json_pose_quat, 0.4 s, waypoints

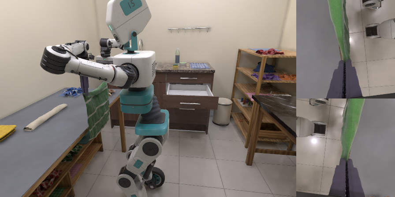R 306 -165 1032, 7 -1 -100, 100 0 7, 3. L 309 163 1032, 7 -1 -100, -100 1 -7, 3. Base. Camera -192 1058 1351, 14 -93 -35, -99 -15 -2
{"right": {"position": [0.306, -0.165, 1.032], "rotation": [0.028, 0.708, 0.705, 0.022], "gripper": 0.003}, "left": {"position": [0.309, 0.163, 1.032], "rotation": [0.022, -0.703, 0.711, -0.026], "gripper": 0.003}, "base": [0.000, 0.000, 0.000]}

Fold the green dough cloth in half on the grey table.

{"right": {"position": [0.305, -0.165, 0.961], "rotation": [0.028, 0.709, 0.705, 0.024], "gripper": 0.000}, "left": {"position": [0.307, 0.164, 0.961], "gripper": 0.000}}
